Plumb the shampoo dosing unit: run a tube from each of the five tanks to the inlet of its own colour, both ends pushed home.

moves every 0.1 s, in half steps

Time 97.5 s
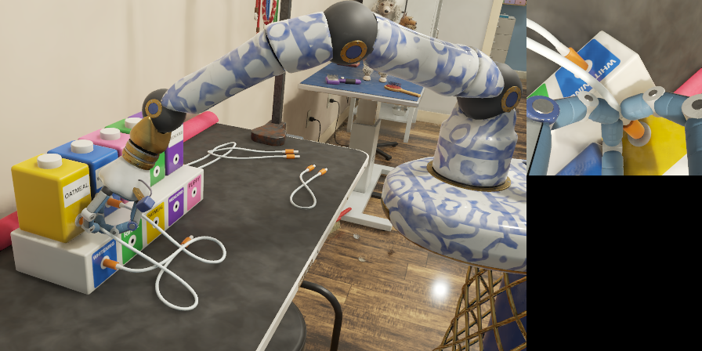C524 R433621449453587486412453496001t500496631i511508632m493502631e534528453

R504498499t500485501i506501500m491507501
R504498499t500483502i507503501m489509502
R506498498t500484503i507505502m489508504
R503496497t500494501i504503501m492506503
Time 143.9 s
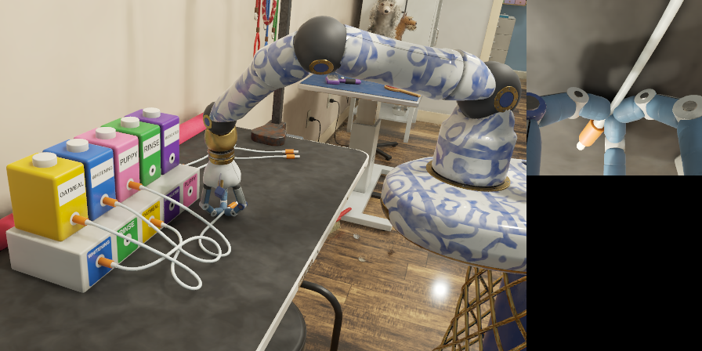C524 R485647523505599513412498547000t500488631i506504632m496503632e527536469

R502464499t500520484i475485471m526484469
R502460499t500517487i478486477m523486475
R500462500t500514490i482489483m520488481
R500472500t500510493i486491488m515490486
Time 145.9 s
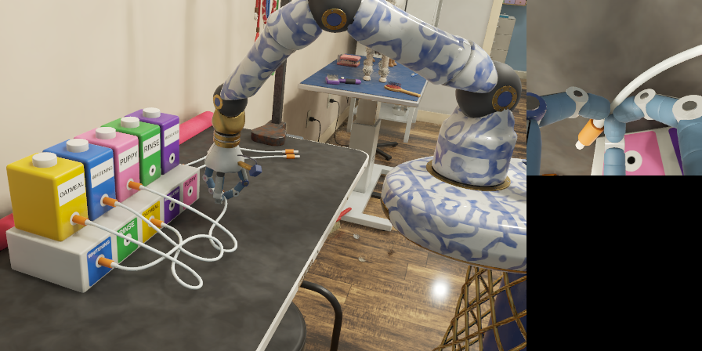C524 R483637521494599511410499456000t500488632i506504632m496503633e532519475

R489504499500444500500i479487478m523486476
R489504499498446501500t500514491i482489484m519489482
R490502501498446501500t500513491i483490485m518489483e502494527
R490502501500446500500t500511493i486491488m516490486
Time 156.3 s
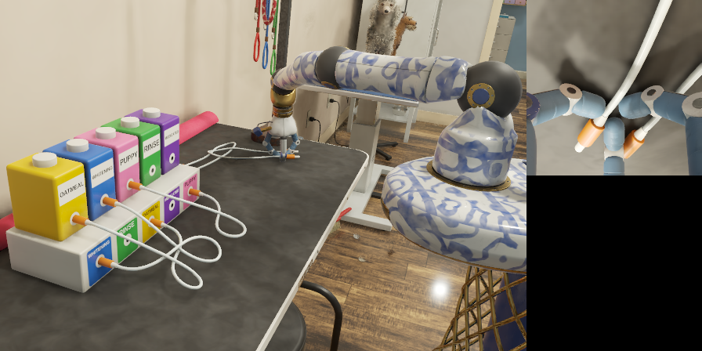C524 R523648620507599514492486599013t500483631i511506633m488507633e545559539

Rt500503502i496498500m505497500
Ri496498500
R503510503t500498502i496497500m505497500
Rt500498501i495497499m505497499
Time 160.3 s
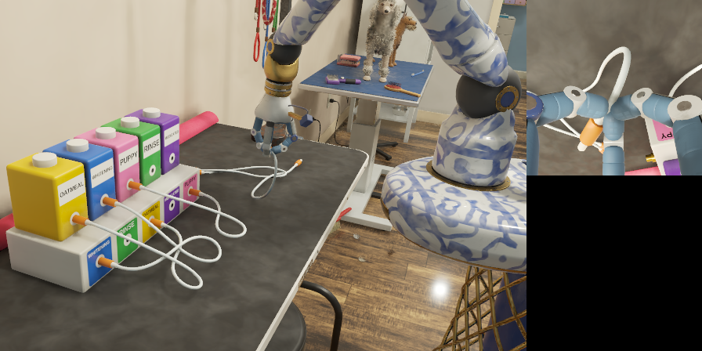C524 R508609525493599508407496462000t500486632i506502634m496502634e550493473

R423500431500444500500
R417500439502446499500
R413500443502444499500
R413500443500446500500e474530488
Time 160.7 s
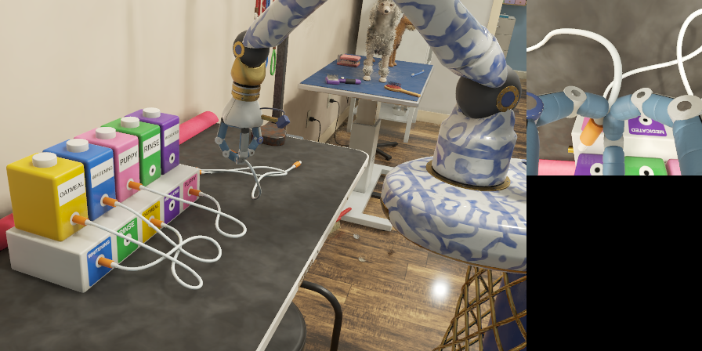C524 R489609512492600506431499428000t500486632i506502634m496502634e547497470

R414502445500446500500
R418508449501450502500
R436526462501462502500
R458546475498474501500
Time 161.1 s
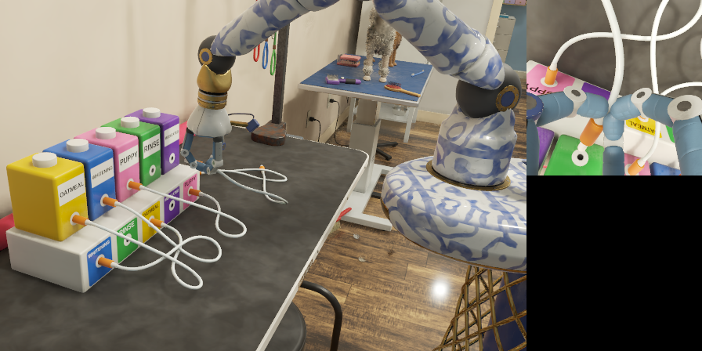C524 R474613502492600504458500409000t500486632i506502634m496502634e541505468

R477560485498486501500
R490562495
R499564498500498503500
R500564500
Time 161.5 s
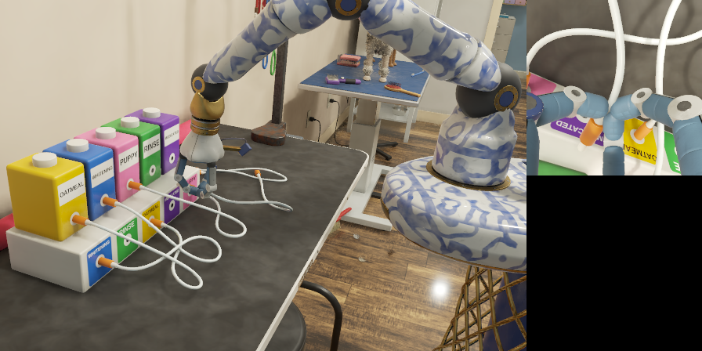C524 R472627501491600504462500407000t500486632i506502634m496501634e535513470

R501562502e482538500
R501560502e482540497
R502546499e486530502
R500530500e491518505
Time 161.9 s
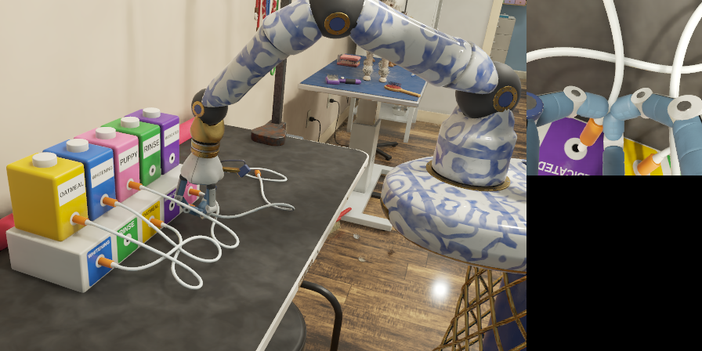C524 R472638501491599504462500407000t500486632i506502634m496501634e531521470

R500514500e495508504
R500504500e498502501
hold
hold
R494500505
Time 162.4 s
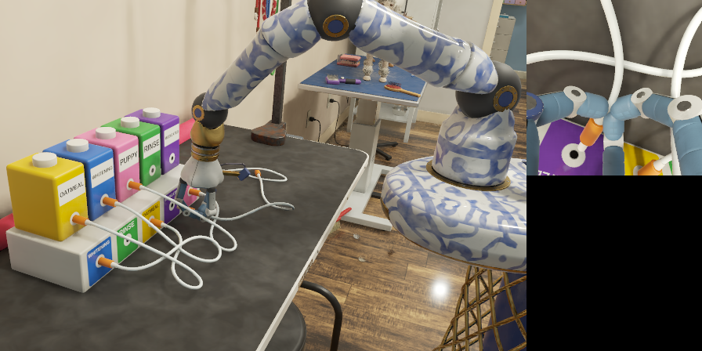C524 R472639501490599504462500407000t500486632i506502634m496501634e531522471

R485502510
R483502511
R485500507
R488500505
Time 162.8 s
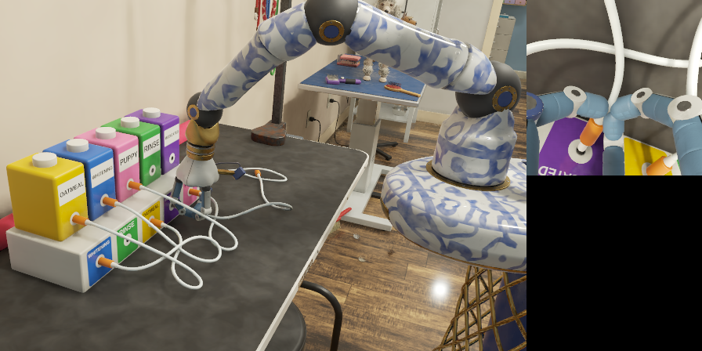C524 R469640503491599504462500407000t500486632i506502634m496501634e530525472

R488500505
R493498504
R496498501
hold
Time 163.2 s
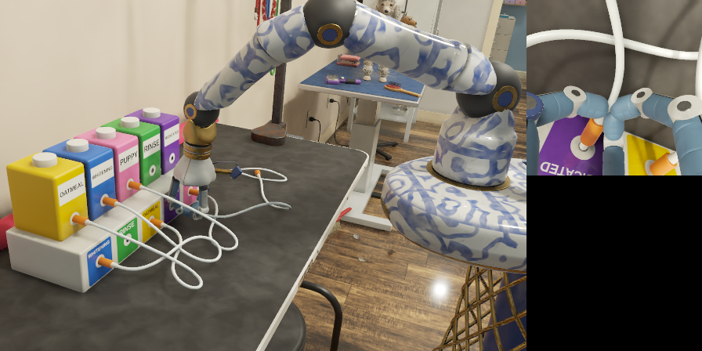C524 R467640503491599504462500407000t500486632i506502634m496502634e529526473

hold
hold
R493496501
R488492502
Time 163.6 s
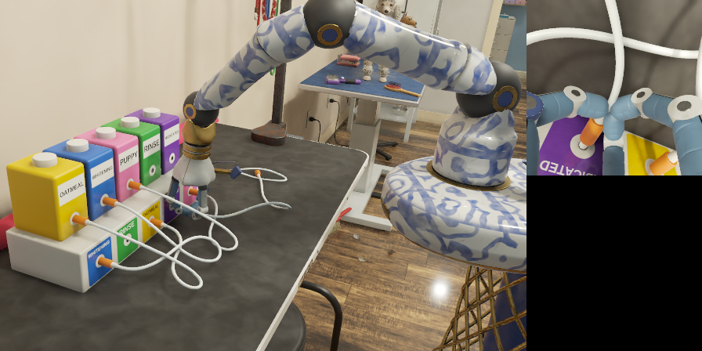C524 R467640503491599504462500407000t500486632i506502634m496502634e529526473

R488494502503502503500
R491498502504502507500
R496498501506500513500
R496498501507500520500
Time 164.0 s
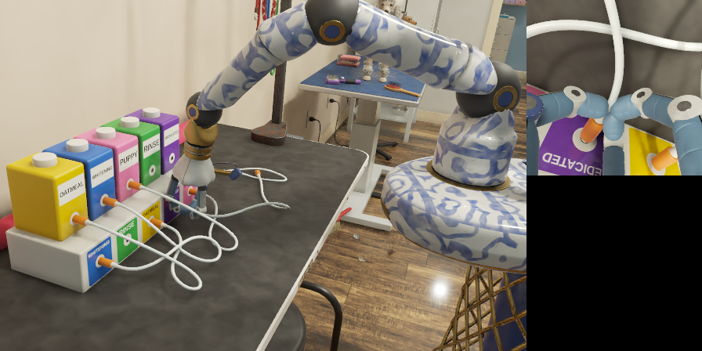C524 R466639503484598507462500408000t500486632i506502634m496502634e530524472

R494500500510500528500t500522482i471484465m529484463
R494500500513500531500t500520484i473485469m528485467
R494498502512500529500t500518486i475487473m525486472
R493498504509500523500t500516489i477488478m523487477
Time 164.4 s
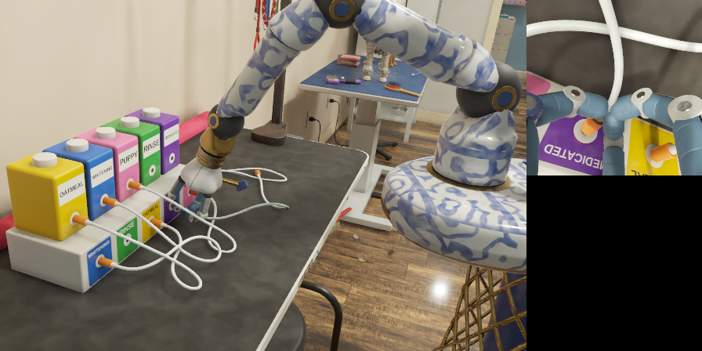C524 R465639504465592514462500408000t500486632i506502634m496502634e532517474

R490498503507500515500t500514491i480490482m520489481
R485498504505500509500t500511493i483491486m517490485
R481498508t500509494i485493488m515492487
R477500509t500509495i486494490m514493489
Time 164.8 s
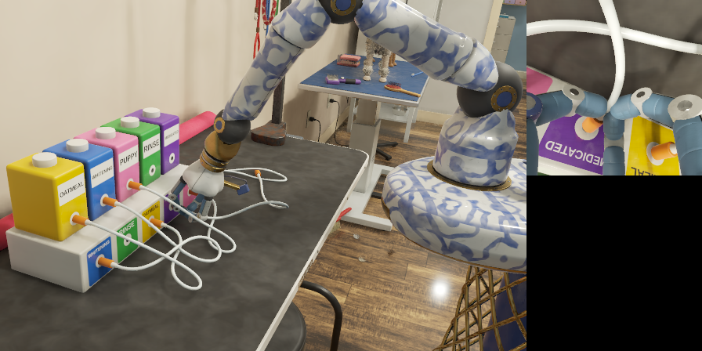C524 R465639504461590517461500408001t500485632i506502634m496502635e533516477

R473500512i485493489m514492488
R473500512i484493488m515491487
R473502512t500511494i483493487
Ri482493487m514490487
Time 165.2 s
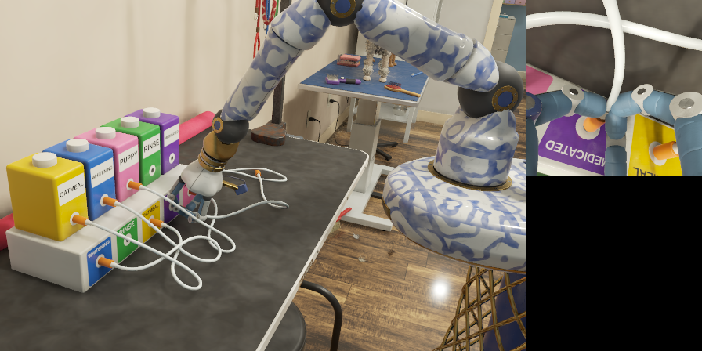C524 R464639504461590517461500408002t500484632i509500634m499502633e532517476

Rt500512493i480493486m514490486
Rm514490486
R481500508i480492486
R493500504t500508495i487496490m507494491
R504500499t500501498i500503496m493502497
R504500499t500495500i509509499m484507499
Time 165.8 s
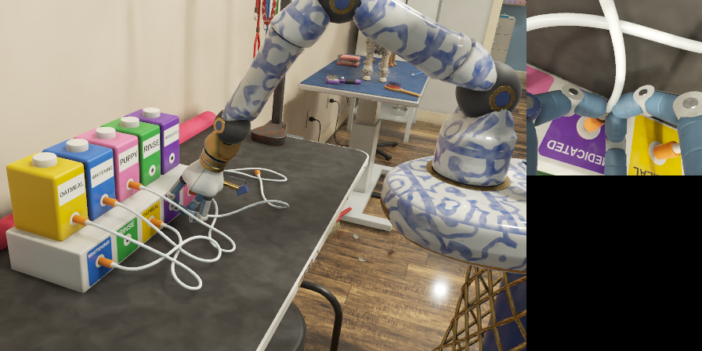C524 R464639504460590517461500408005t500484631i509503632m495504631e533516477

R503500497t500494501i510510500m483508500
R505500496t500495501i511509501
R507500496i508506500m494503501
R508500501497498497500t500500501i505504500
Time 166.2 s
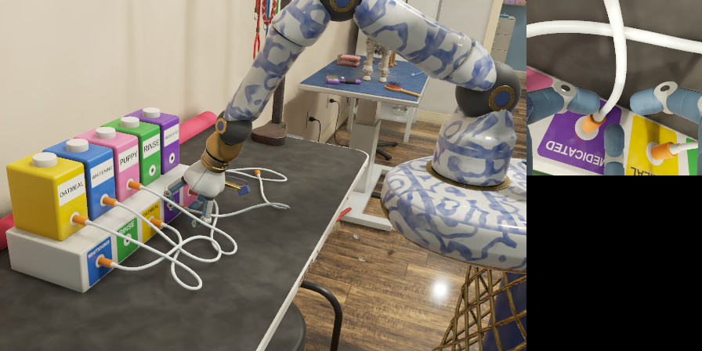C524 R466639504460590517462500408029t500478633i520513632m481511632e533515478

R505498503496498493500t500501500m501500500
R504496505497498490500i501500501
R504496502
R504498502499500496500i499499500
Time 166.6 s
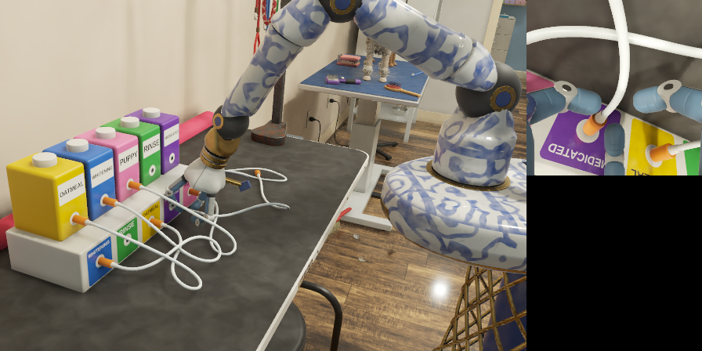C524 R467639504465592514463500407029t500479633i522513633m482511632e533515476

R501498502i498498500
Ri498498500
Ri498498500
Ri498499500
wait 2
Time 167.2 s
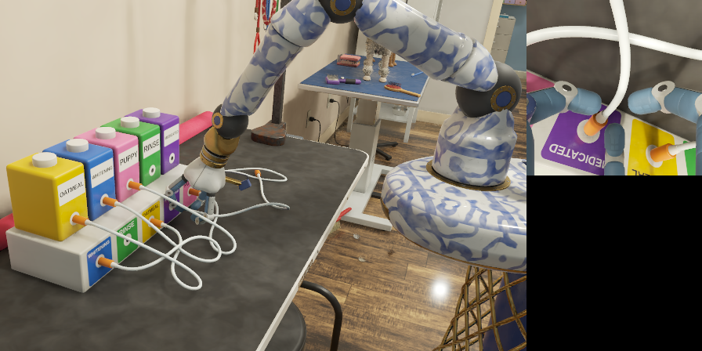C524 R467639504466593514463500407026t500479633i519511633m482511632e533516476

R500502503
R500504503500500503500t500502500i497499500m502499500
R500502503t500504500i495498500m504497500
Rt500504500i496497500
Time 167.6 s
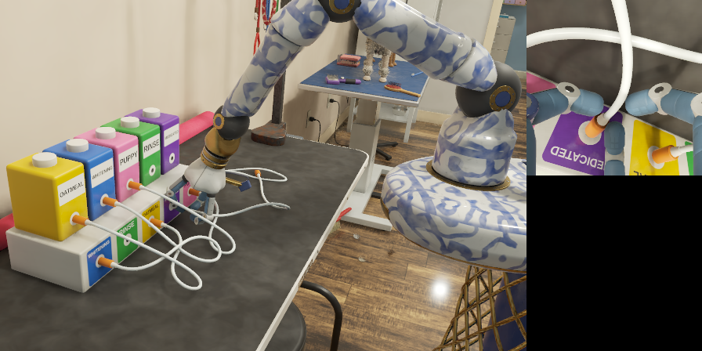C524 R467639505464592514463500407020t500482633i515509633m485509632e533515477

Rt500504500i496497500m504497500
Rt500504500i496497500m504497500
Rt500504500i495498500m504498500
Rt500504500i495498500m504498500
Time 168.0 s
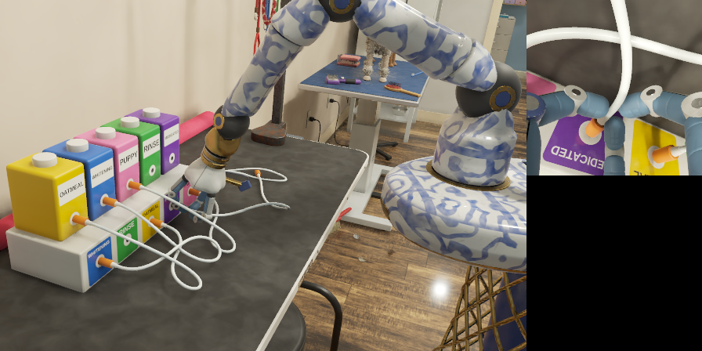C524 R467639505464592514463500407010t500487633i511506633m489507632e533515478

Rt500504500i495498500m504497500
Rt500505500i495497499m504497500
Rt500501499i494497499m505497499
Ri498499499m505496499
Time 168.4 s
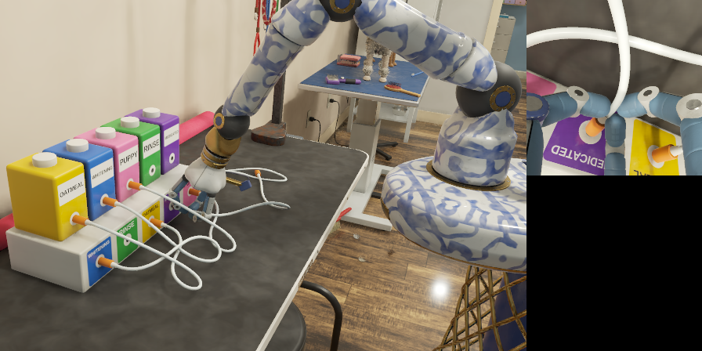C524 R467639505464592514463500407007t500487634i509505635m491506634e533515477

Ri499499498m506496499
Rm505496499
Rm506496498
Rm506495498
Rt500506496i492496494m507494493
Rt500515489i481489483m518488481
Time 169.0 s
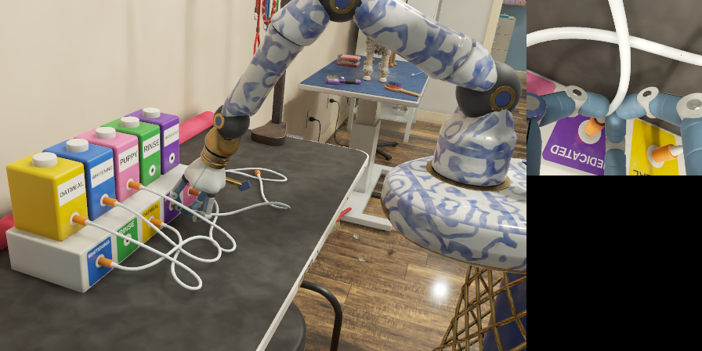C524 R467639505464592514463500407003t500487633i508504632m495504634e533515477

Rt500522482i474485471m526484468
Rt500521482i475486472m525484469
R497498500t500517486i478489478m520486477
R494496502t500513491i482492485m517489484
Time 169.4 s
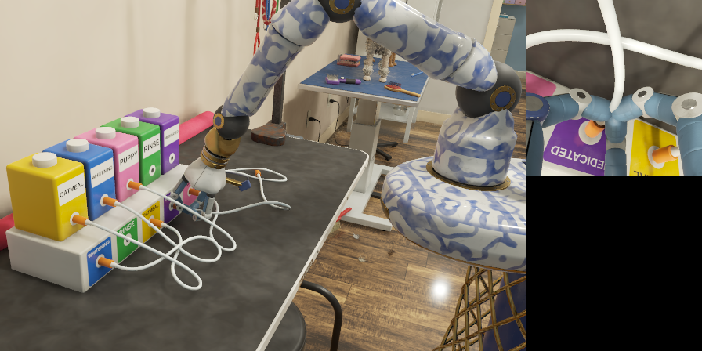C524 R467639505465592514463500407000t500490631i507502631m498503631e533515477

R490496503t500511493i485494488m514490488
R485498504t500513491i482492485m516489485
R484498506500500500500t500515488i479490481m519487480
R481498508t500517486i477489478m521486477
